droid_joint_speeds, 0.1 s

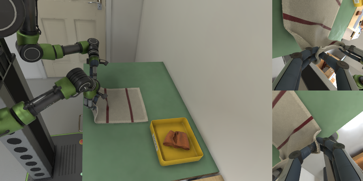R joints -31 -32 133 16 -64 155, 274 -74 977, 0 0 -100, -59 -80 0, 0, tips 0 -5 145, 12 4 147, -12 5 147. L joints 25 -22 106 81 -113 90, 284 113 968, -7 -70 -71, 13 -71 69, 0, tips 0 9 145, 12 -4 146, -12 -6 146. Torso joints 768. Base. Camera 290 -653 1664, 23 68 -70, 97 -21 12

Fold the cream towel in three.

[0.00, -0.01, 0.01, 0.00, 0.01, 0.00, 1.00, 0.000, 0.000, 0.000, 0.000, 0.000, 0.000, 0.000, 0.000, 0.000, 0.02, -0.01, 0.00, -0.01, -0.02, -0.02, 1.00, 0.000, 0.000, 0.000, 0.000, 0.000, 0.000, 0.000, 0.000, 0.000, 0.000, 0.000, 0.000, 0.00]
